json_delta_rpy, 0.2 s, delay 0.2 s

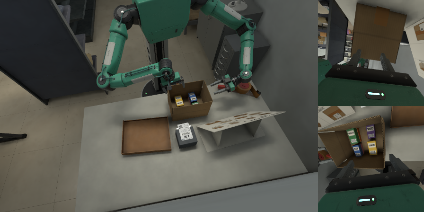R 490 -81 249, 4 24 -97, -15 -96 -25, 110. L 540 193 168, -16 -91 -37, 99 -17 0, 60. Base. Camera 1055 -326 1066, -50 11 -86, 33 94 -7

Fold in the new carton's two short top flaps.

{"right": {"position": {"x": 0.0, "y": 2.8, "z": -29.1}, "rotation": {"roll": 0.0, "pitch": 0.0, "yaw": -0.5}}, "left": {"position": {"x": -2.6, "y": -12.6, "z": -0.2}}}
